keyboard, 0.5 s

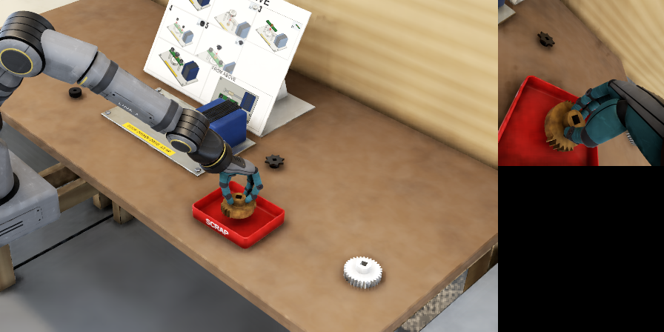R 4 999 1283, 0 100 0, 93 0 38, 21, tips 13 22 104, 21 56 105, 5 55 105. Base. Camera 1058, 1 58 81, 100 -2 0

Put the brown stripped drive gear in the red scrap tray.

> f19 w1 x15
